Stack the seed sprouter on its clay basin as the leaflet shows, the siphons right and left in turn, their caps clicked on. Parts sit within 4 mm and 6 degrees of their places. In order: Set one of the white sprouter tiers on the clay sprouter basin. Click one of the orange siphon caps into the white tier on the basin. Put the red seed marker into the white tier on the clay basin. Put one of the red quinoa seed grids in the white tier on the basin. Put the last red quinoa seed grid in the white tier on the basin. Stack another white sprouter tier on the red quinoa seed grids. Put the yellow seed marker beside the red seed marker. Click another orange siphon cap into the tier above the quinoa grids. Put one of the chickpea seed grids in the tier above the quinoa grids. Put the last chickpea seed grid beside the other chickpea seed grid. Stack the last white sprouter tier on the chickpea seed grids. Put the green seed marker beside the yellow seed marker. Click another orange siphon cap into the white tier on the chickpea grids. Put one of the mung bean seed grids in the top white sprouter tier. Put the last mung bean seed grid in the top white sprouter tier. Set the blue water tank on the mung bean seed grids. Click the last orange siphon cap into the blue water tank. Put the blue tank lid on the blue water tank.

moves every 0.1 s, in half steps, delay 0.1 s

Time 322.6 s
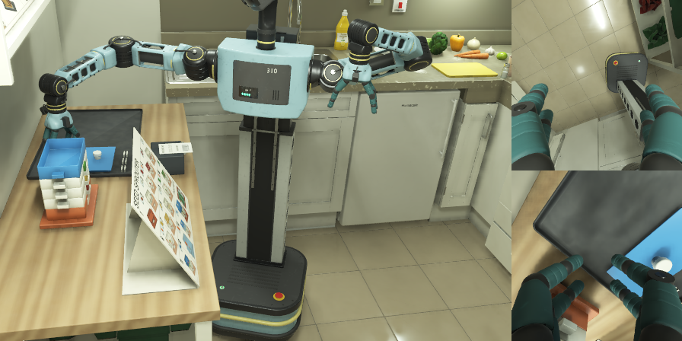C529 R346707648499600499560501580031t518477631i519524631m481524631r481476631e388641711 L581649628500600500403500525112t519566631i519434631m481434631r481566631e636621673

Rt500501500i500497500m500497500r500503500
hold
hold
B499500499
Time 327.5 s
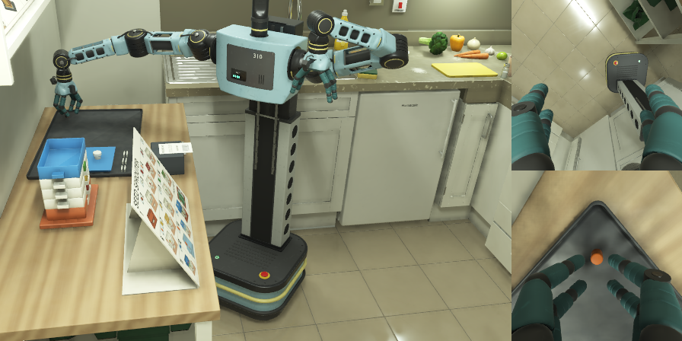C529 R315722759500600500558500582026t518478631i519521631m481521631r481479631e389651774 L553649650500600500415500553112t519566631i519434631m481434631r481566631e619621677

hold
R502502500500500500500
Rt500506500i500494500m500494500r500505500
hold
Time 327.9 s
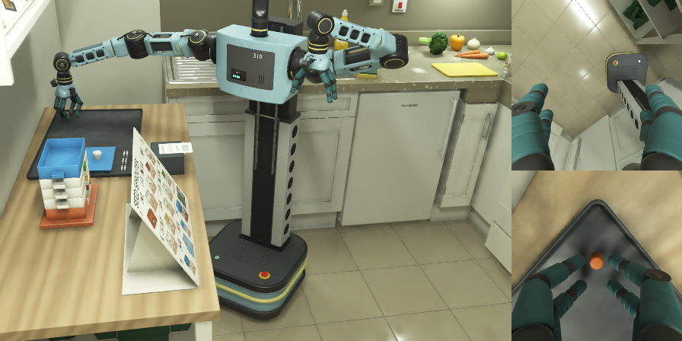C529 R315724759500600500558500582026t518479631i519521631m481521631r481479631e389652773 L553649650500600500415500553112t519566631i519434631m481434631r481566631e619621677

Rt500506500i500494500m500494500r500506500
Rt500506500i500494500m500494500r500506500
Rt500506500i500494500m500494500r500505500
Rt500501500i500499500m500494500r500505500
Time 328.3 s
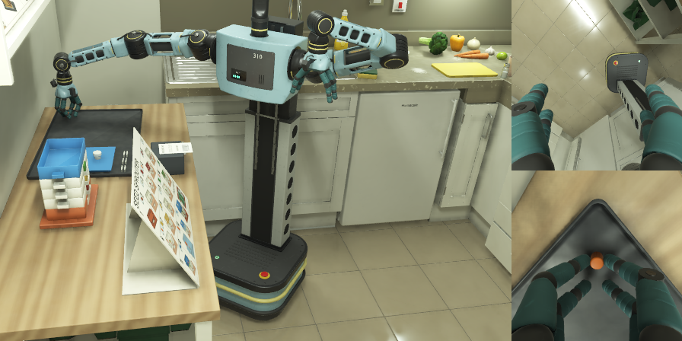C529 R315724759500600500557500582013t518486632i519515632m481514631r481486631e388652773 L553649650500600500415500553112t519566631i519434631m481434631r481566631e619621677

Ri500499499m500494500r500505500
Rm500494500r500505500
Rt500500499m500495500r500506500
Rt500503499i500497499m500498499r500502499
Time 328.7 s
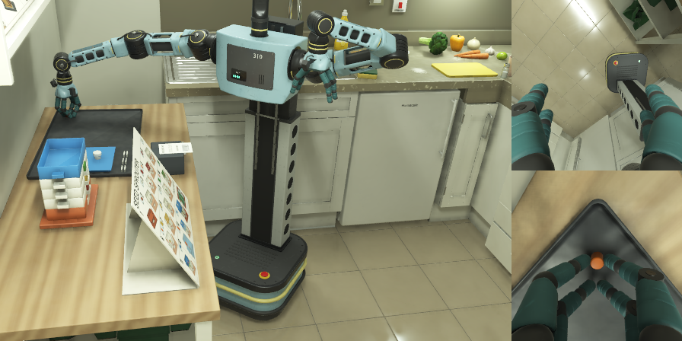C529 R315724759500600500557500582014t518486632i519515632m481507632r481491631e388652773 L553649650500600500415500553112t519566631i519434631m481434631r481566631e619621677

Rt500508497i500489496m500491495r500508496
Rt500511496i500484494m500487493r500513493
Ri500484493m500487493
hold
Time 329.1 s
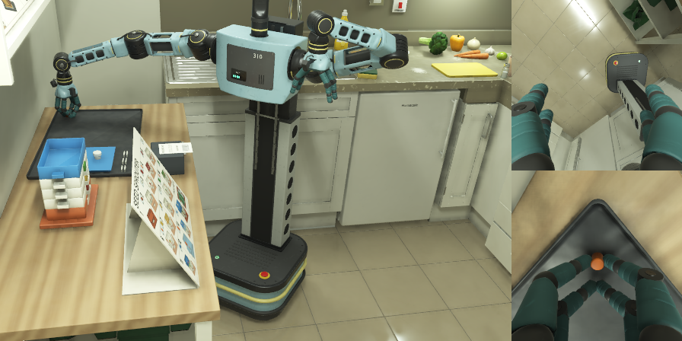C529 R315724759500600500557500582010t518488631i519514631m481505630r481493630e388652773 L553649650500600500415500553112t519566631i519434631m481434631r481566631e619621677

hold
Rt500508497i500488495m500491495r500509495
Rr500509496
R504498500
Rm500491496
hold
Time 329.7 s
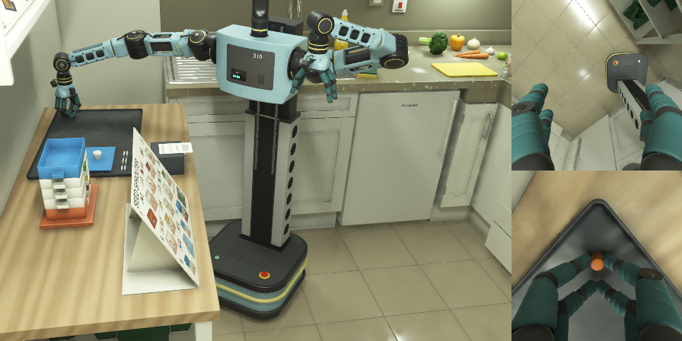C529 R315724759500600500557500582010t518487631i519514631m481505630r481493630e388652773 L553649650500600500415500553112t519566631i519434631m481434631r481566631e619621677

hold
hold
R502480500
R508462500
R534444500
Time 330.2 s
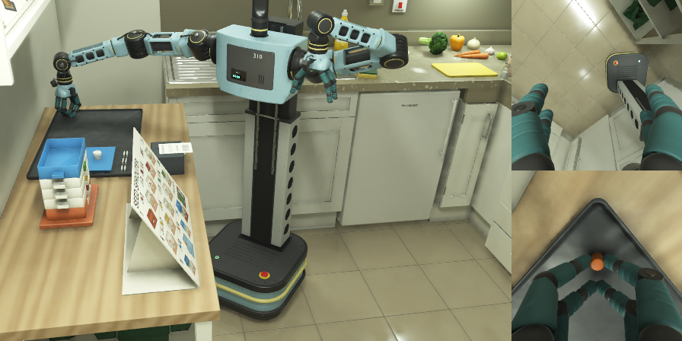C529 R315723759500600500558500582010t518487631i519514631m481505630r481493630e389652773 L553649650500600500415500553112t519566631i519434631m481434631r481566631e619621677

R564436499
R578444501i500487495m500489495r500510495
R574456501500500498500t500510496i500484494m500487494r500512494
R552474500t500512495i500482492m500485492r500515492
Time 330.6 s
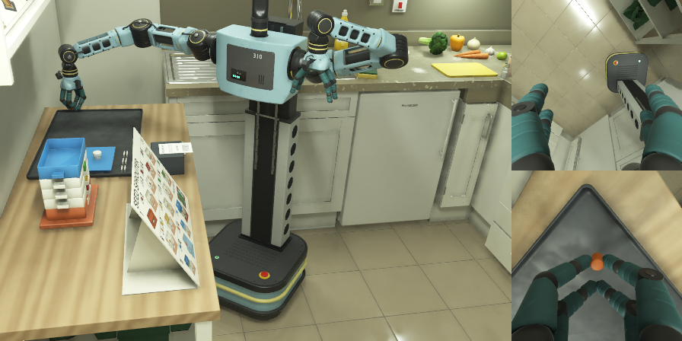C529 R323714758499600500557500582010t518487631i519514631m481505630r481493630e392643784 L553649650500600500415500553112t519566631i519434631m481434631r481566631e619621677

R530486499t500513495i500479491m500483491r500517491
Rt500514494i500477489m500481489r500519490
Rt500509496i500484493m500488493r500512494
Rt500507498i500488496m500491496r500509496
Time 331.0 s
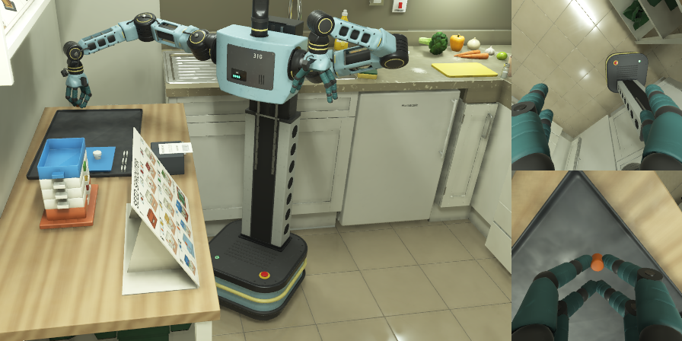C529 R328712758500600500557500582009t518488631i519513631m481504630r481494630e395639789 L553649650500600500415500553112t519566631i519434631m481434631r481566631e619621677

hold
Ri500488495
Rr500509496 B506503505
B516509513
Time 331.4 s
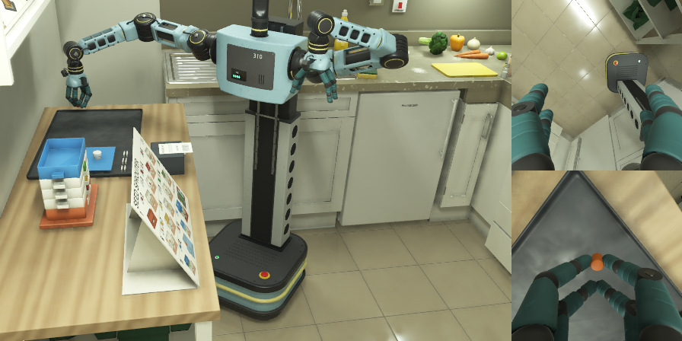C529 R328712758500600500557500582010t518487631i519514631m481505631r481494630e395639789 L553649650500600500415500553112t519566631i519434631m481434631r481566631e619621677

B528517521
B537523529
B546528536
B551532541
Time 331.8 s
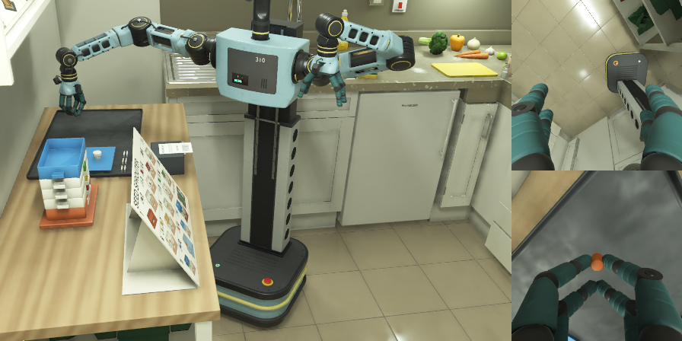C529 R328712731500600500552500586010t518487631i519514631m481505631r481493630e394638771 L561648638500600500412500547112t519566631i519434631m481434631r481566631e624621671

B555534543
B555534544
B554533543
B550531540
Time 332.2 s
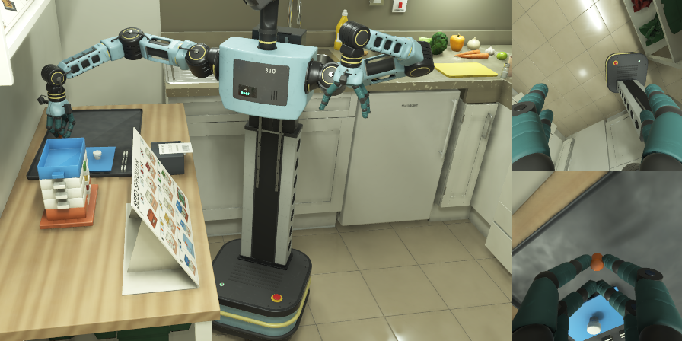C529 R334712681500600500540500591010t518487631i519513631m481505631r481493630e394638730 L576649618500600500407500536112t519566631i519434631m481434631r481566631e634621659

B544527534
B535521527
B524514519
B512507511
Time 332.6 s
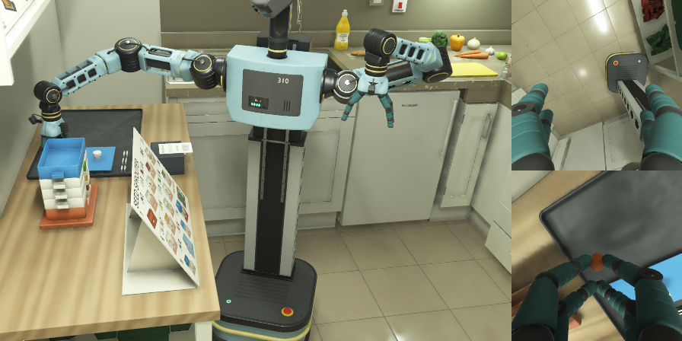C529 R343712643500600501532499595010t518487631i519513631m481505631r481493630e398638696 L590649603500600501404500527112t519566631i519434631m481434631r481566631e644621650

hold
hold
hold
hold
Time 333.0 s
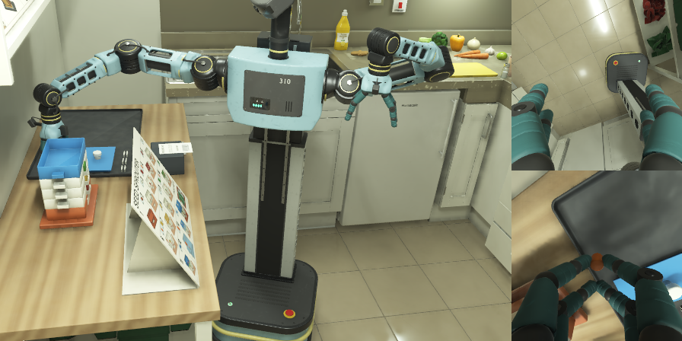C529 R343712641500600500531500595010t518487631i519513631m481505631r481493630e399638690 L591648604500600500403500526112t519566631i519434631m481434631r481566631e646621649

hold
hold
hold
hold
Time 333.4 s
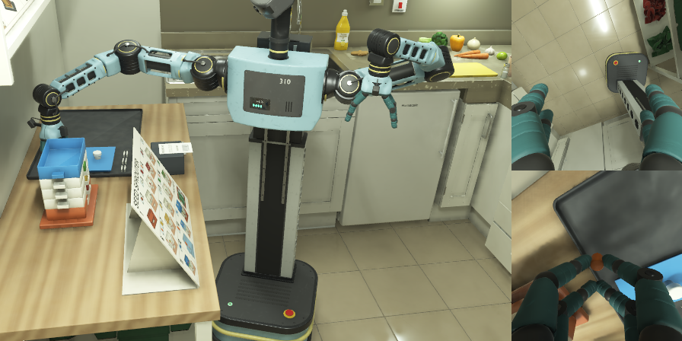C529 R343712640500600500531500595010t518487631i519513631m481505631r481493630e398639690 L591649603500600500403500526112t519566631i519434631m481434631r481566631e646621649

R503478497500494500500
R507452488500488500500
R513410475500474500500
R520374463500464500500
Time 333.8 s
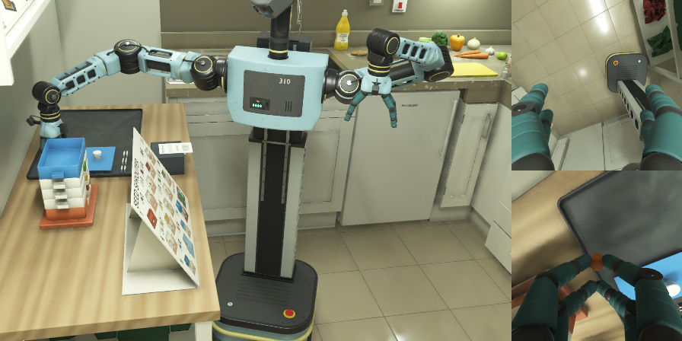C529 R344708639500600500527500596010t518487631i519513631m481505631r481493630e399638690 L591649603500600500403500526112t519566631i519434631m481434631r481566631e646621649

R525348449500448500500t500510496i500486494m500488494r500511494
R531338437500436500500t500511495i500484493m500486493r500514493
R538344418500418500500t500513494i500481491m500484491r500516491
R547360400500402500500t500514494i500479490m500482490r500518491
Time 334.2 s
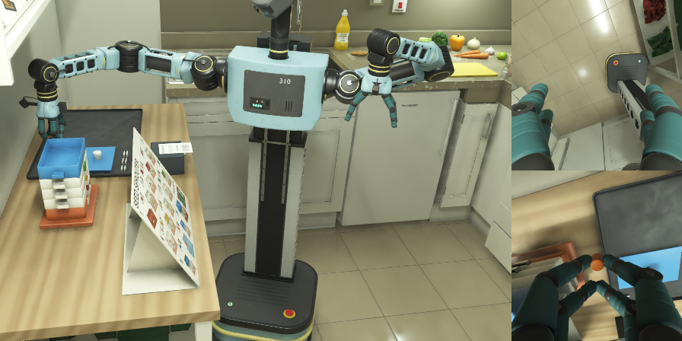C529 R347686631500600500500500600009t518488631i519513631m481505630r481494630e398638688 L591649603500600500403500526112t519566631i519434631m481434631r481566631e646621649

R552398385500386500500t500514493i500476488m500480488r500520489
R557434376501374498500t500515493i500475487m500479487r500521488e497530378 Le500500500
R562466369501364498500e505514381
R565480362500358500500e514498384
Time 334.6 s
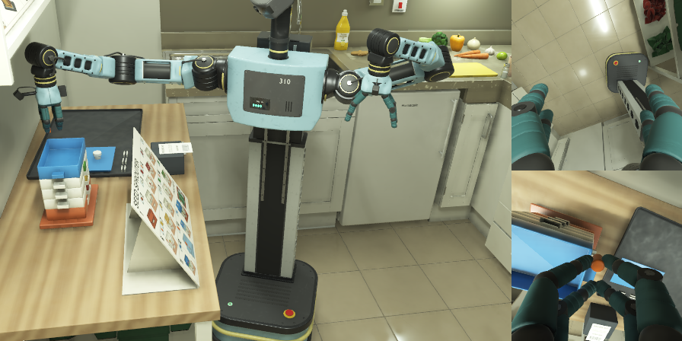C529 R355671614500600500443500582008t518489630i519513631m481504630r481494630e396645673 L591649603500600500403500526112t519566631i519434631m481434631r481566631e646621649

R566490358499356502500e523492383 Le502500501
R565496360499358502500
R558506374499374502500
R547516398497396501500
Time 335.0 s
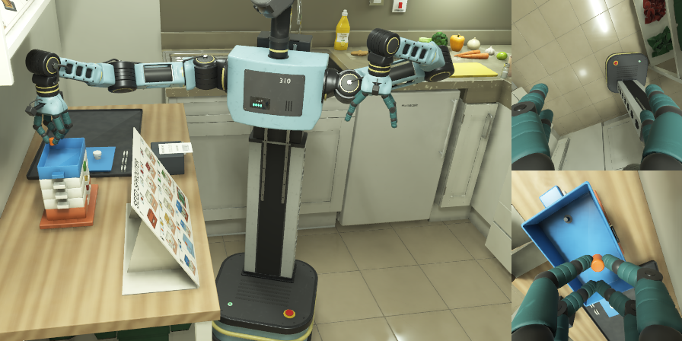C529 R364670592500600501402500521008t518489630i519513631m481504630r481494630e399644655 L591649603500600500403500526112t519566631i519434631m481434631r481566631e646621649

R533532433498430499500
R518542466
R508536488
Rt500509496i500482491m500485492r500514492
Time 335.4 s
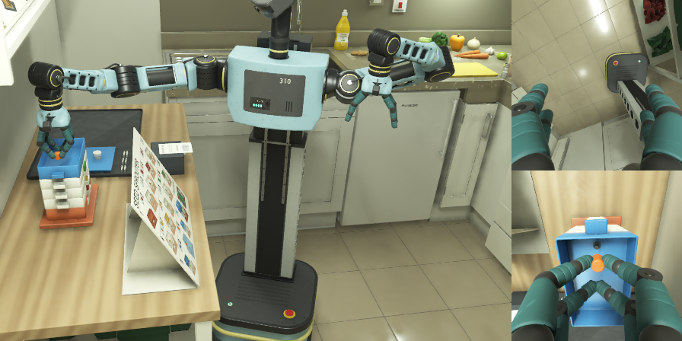C529 R369675581500600500401501483008t518489630i519513631m481504630r481494630e403644645 L591649603500600500403500526112t519566631i519434631m481434631r481566631e646621649

Rt500505498i500488495m500491496r500508496
hold
Rt500507498
hold
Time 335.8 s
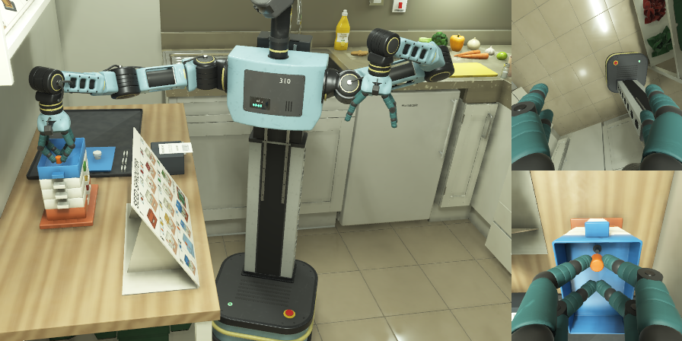C529 R369677580501600500402501482009t518488631i519513631m481505630r481493630e403645645 L591649603500600500403500526112t519566631i519434631m481434631r481566631e646621649

R501500503
R501502503499500502500
R500506500
R500510500
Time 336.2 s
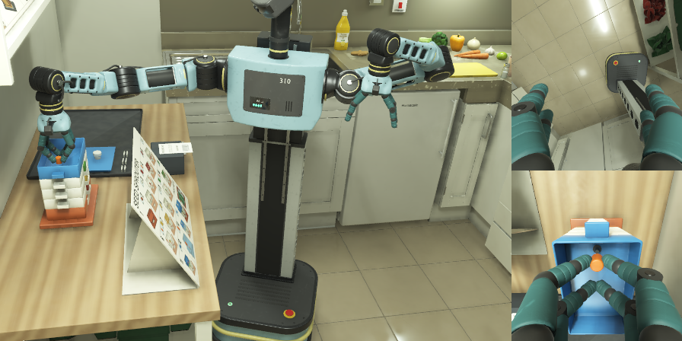C529 R369677580500600500402500482009t518487631i519513631m481505630r481493630e403645645 L591649603500600500403500526112t519566631i519434631m481434631r481566631e646621649

R502512501
R502512501
R502512501
R502512501
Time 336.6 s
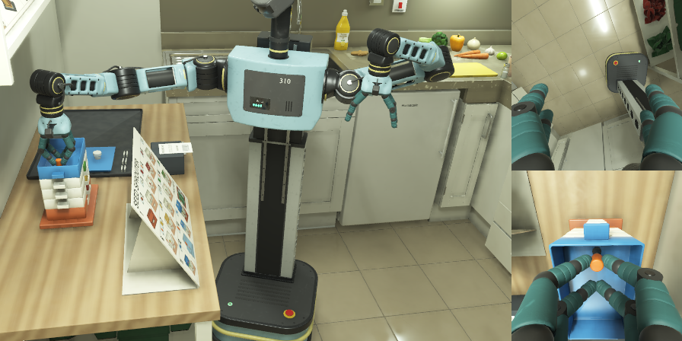C529 R369679580500600500402500482009t518487631i519513631m481505630r481493630e403646645 L591649603500600500403500526112t519566631i519434631m481434631r481566631e646621649

R502512501
R502512501
R501514503
R501514503
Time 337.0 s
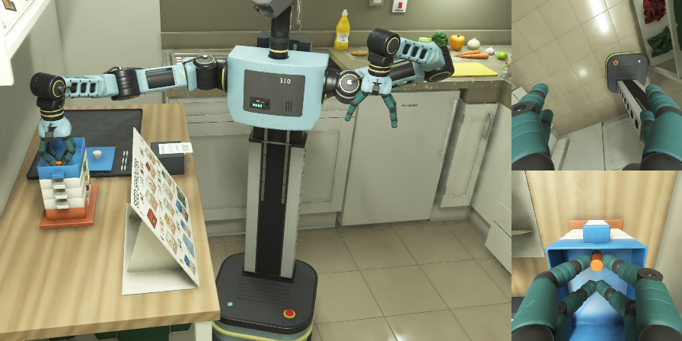C529 R369681580500600500402500482009t518487631i519513631m481505630r481493630e403647646 L591649603500600500403500526112t519566631i519434631m481434631r481566631e646621649

R501514503
R501512503
R501510503
R501508503
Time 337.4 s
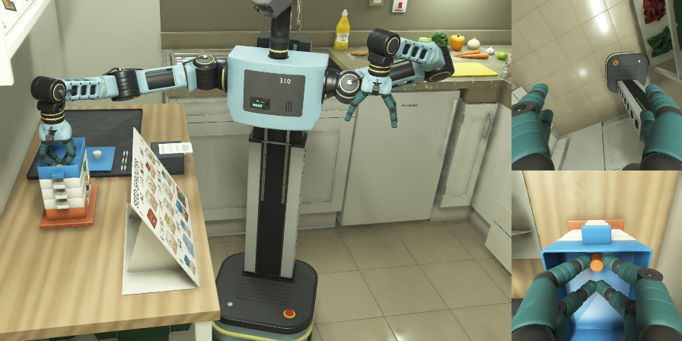C529 R369684580500600500402500482009t518487631i519513631m481505630r481493630e403648646 L591649603500600500403500526112t519566631i519434631m481434631r481566631e646621649

hold
hold
hold
hold
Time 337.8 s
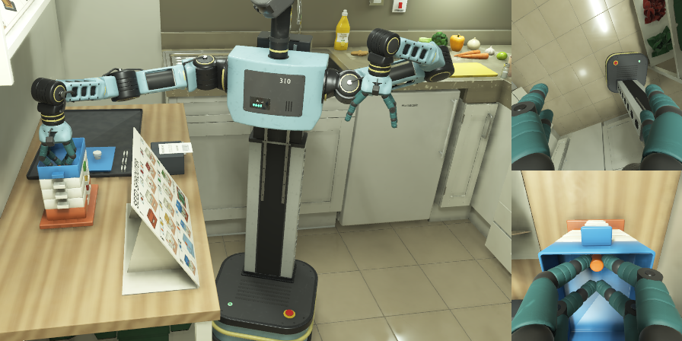C529 R369685580500600500402500482009t518487631i519513631m481505630r481493630e402648647 L591649603500600500403500526112t519566631i519434631m481434631r481566631e646621649

R501500503t500511496i500484493m500486493r500514493
R501504503t500512495i500482492m500485492r500515492
R501508503
R501510503
R501514503t500513494i500478489m500481489r500519490
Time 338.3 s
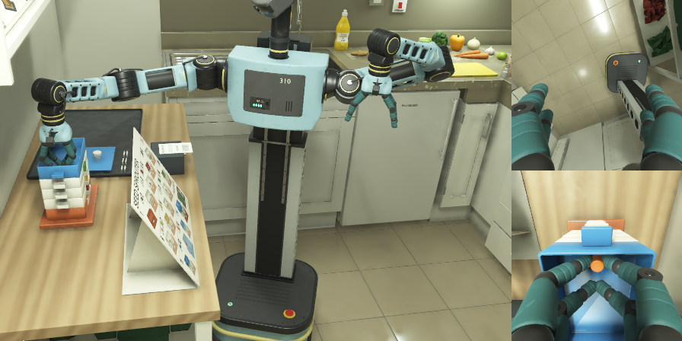C529 R369685580500600500402500482008t518488631i519513631m481504630r481494630e402648647 L591649603500600500403500526112t519566631i519434631m481434631r481566631e646621649

R501516503t500515493i500474486m500478486r500522487
R499516502t500517492i500471484m500475484r500525485
Rt500519491i500468481m500472481r500528482
R499512504t500521489i500466478m500470477r500530478
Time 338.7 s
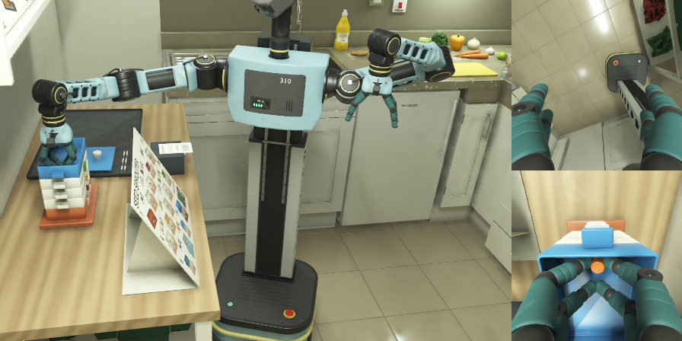C529 R369686580500600499402499482007t519490630i519513631m481504630r481494630e402649647 L591649603500600500403500526112t519566631i519434631m481434631r481566631e646621649

Rt500521488i500465477m500468476r500531477
hold
Ri500467478
hold
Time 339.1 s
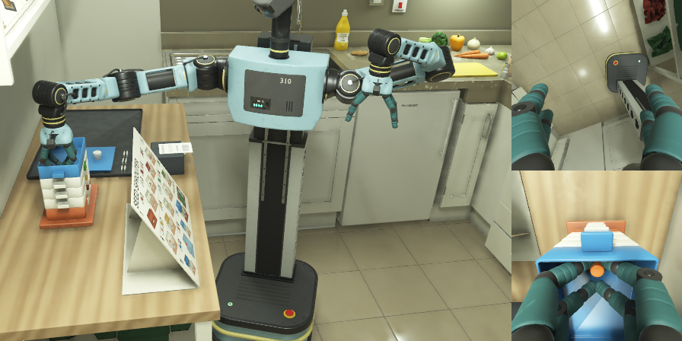C529 R370686579500600499402499482004t519491629i519511630m481504630r481494630e402649647 L591649603500600500403500526112t519566631i519434631m481434631r481566631e646621649

R498504506
R498500506
R498496506
R498490506
R499488504t500511495i500482491m500483490r500517490
Rt500501500i500501500m500499500r500499500
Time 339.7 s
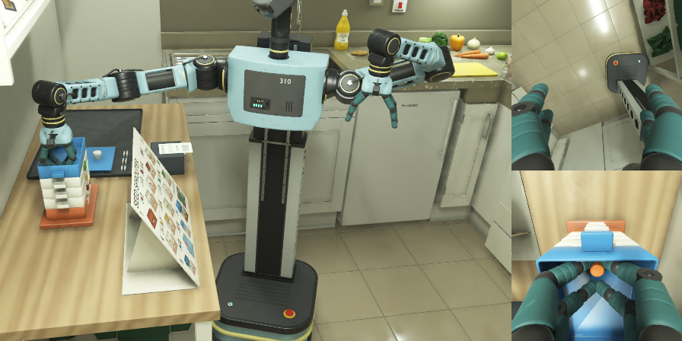C529 R369686579500600500402500482004t519491629i519511630m481504630r481494630e402649647 L591649603500600500403500526112t519566631i519434631m481434631r481566631e646621649

R501492504t500498500i500502500m500502500r500498500
Rt500496500i500504500m500504500r500496500
Rt500492500i500508500m500513500r500490500
Rt500490500i500509500m500513500r500490500
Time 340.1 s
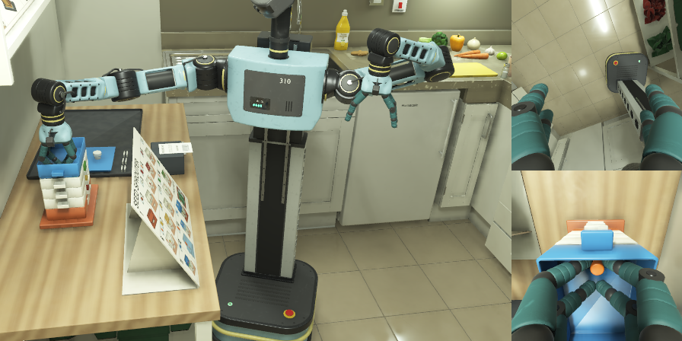C529 R369685580500600500402500482011t519487630i519514630m481506630r481491630e402648647 L591649603500600500403500526112t519566631i519434631m481434631r481566631e646621649

Rt500493501i500505501r500491501
Rt500498501i500501501m500506501
hold
Ri500499500
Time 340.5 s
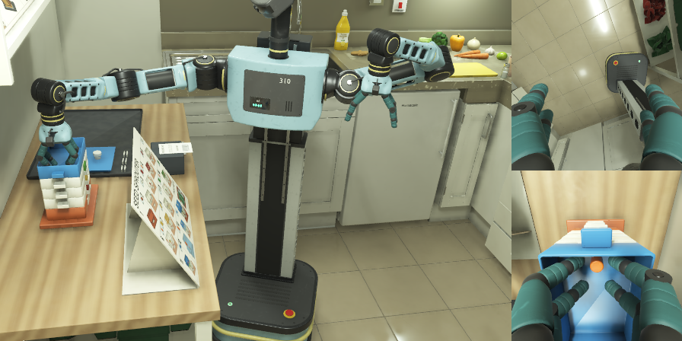C529 R369685580500600500402500482026t519479631i519521631m481519631r481481631e402648647 L591649603500600500403500526112t519566631i519434631m481434631r481566631e646621649

Rm500501500r500499500
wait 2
R503500499
R504500495
R503498492
R503498491
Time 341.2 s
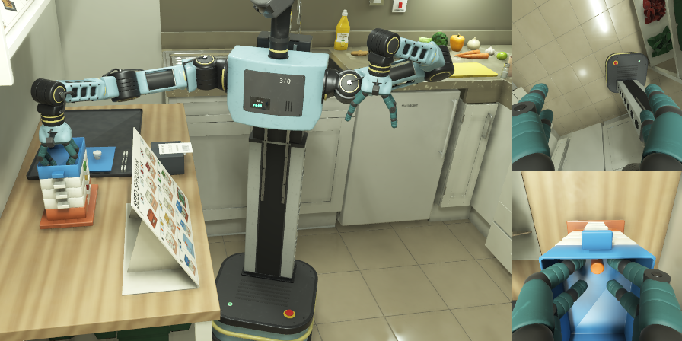C529 R369685579500600500402500482025t519479631i519520631m481520631r481480631e403648646 L591649603500600500403500526112t519566631i519434631m481434631r481566631e646621649

R503498491
R503498491
hold
hold
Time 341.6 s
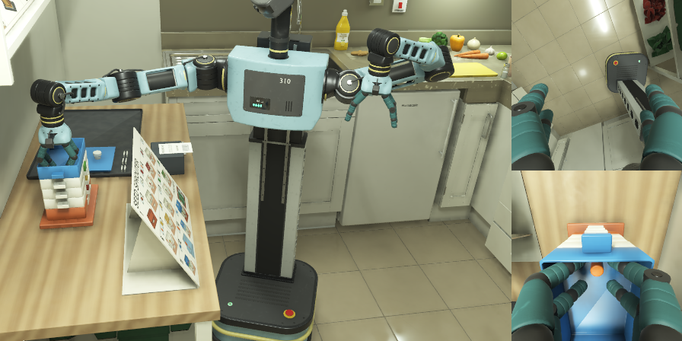C529 R370685578500600500402500482025t519479631i519520631m481520631r481480631e404648644 L591649603500600500403500526112t519566631i519434631m481434631r481566631e646621649

R502498505
R501498509t499500500
hold
hold
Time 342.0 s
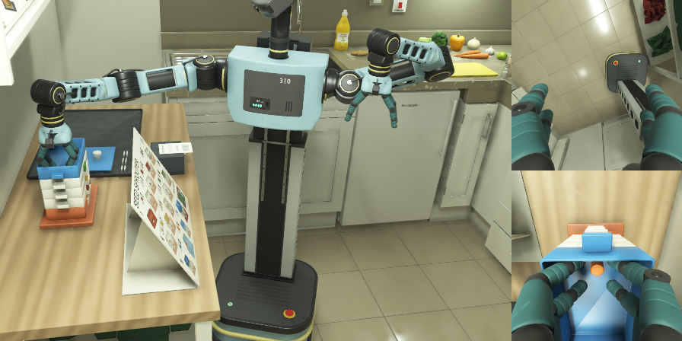C529 R370685578500600500402500482025t518479631i519520631m481520631r481480631e404648644 L591649603500600500403500526112t519566631i519434631m481434631r481566631e646621649

hold
hold
R501480503t501500500
R501458503
R503430503
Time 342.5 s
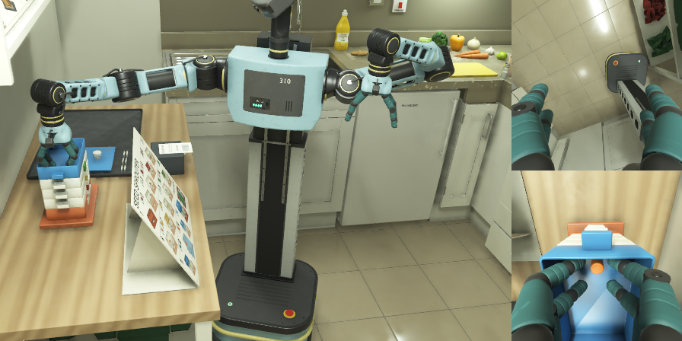C529 R369684578500600500402500482025t518479631i519520631m481520631r481480631e403648645 L591649603500600500403500526112t519566631i519434631m481434631r481566631e646621649

R502412507t500494500i500506500m500506500r500494500
R503410529t500492500i500509500m500509500r500491500
R501420556
R500452600e463494591
